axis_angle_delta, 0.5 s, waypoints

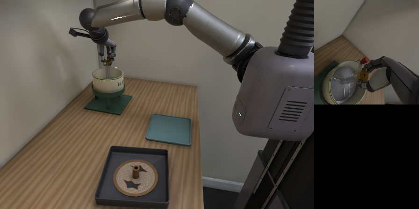R 587 -308 1064, 0 0 -100, -28 -96 0, 23, tips 12 21 104, 20 57 105, 5 56 106, -8 36 47. Base. Camera 329 475 1359, 4 -85 -52, -99 -9 7

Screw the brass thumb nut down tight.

position: 0.1 -0.1 0.0; rotation: 0.01 0.01 1.00 14.1; gripper: 2.8; thumb: 0.0 -0.3 0.0; index: 0.0 0.3 0.1; middle: 0.0 0.3 0.0; ring: 0.0 0.0 0.0
